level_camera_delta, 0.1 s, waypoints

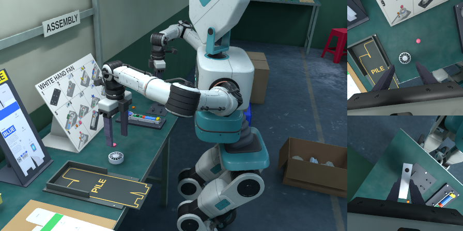R -57 676 1547, -1 100 3, 26 3 -96, 29. L -181 648 1034, 0 100 0, 49 0 87, 74. Base. Camera 755, 2 47 88, 100 -4 0

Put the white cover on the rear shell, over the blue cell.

R492497464502439501495 L500499500499500500500 B500500500
